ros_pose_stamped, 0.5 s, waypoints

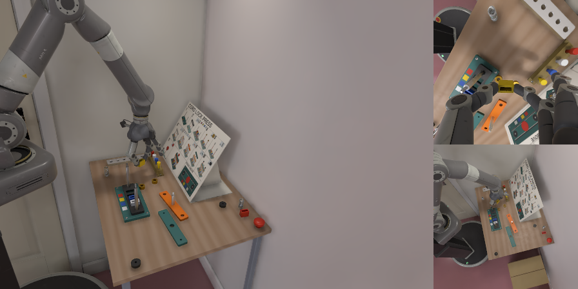R 497 -91 906, -3 2 -100, 100 8 -3, 27, tips 0 -26 175, 30 100 175, 0 25 177, -30 101 174. Base. Camera -228 -884 1543, 77 45 -46, 54 -84 9
pose: {position: {x: 0.4973, y: -0.0909, z: 0.9063}, orientation: {x: -0.677, y: -0.735, z: 0.001, w: 0.018}}
gripper: {position: 0.0273}
thumb: {thumb_x: 0.0000, thumb_y: -0.0260, thumb_z: 0.1753}
index: {index_x: 0.0303, index_y: 0.0998, index_z: 0.1747}
middle: {middle_x: 0.0000, middle_y: 0.0246, middle_z: 0.1773}
ring: {ring_x: -0.0303, ring_y: 0.1008, ring_z: 0.1739}
base: {forward: 0.0000, left: 0.0000, turn_left: 0.000}

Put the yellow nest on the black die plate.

pose: {position: {x: 0.4092, y: -0.1446, z: 0.8818}, orientation: {x: -0.838, y: -0.545, z: -0.004, w: -0.007}}
gripper: {position: 0.0127}
thumb: {thumb_x: 0.0000, thumb_y: -0.0155, thumb_z: 0.1719}
index: {index_x: 0.0303, index_y: 0.0993, index_z: 0.1750}
middle: {middle_x: 0.0000, middle_y: 0.0090, middle_z: 0.1722}
ring: {ring_x: -0.0303, ring_y: 0.0948, ring_z: 0.1765}
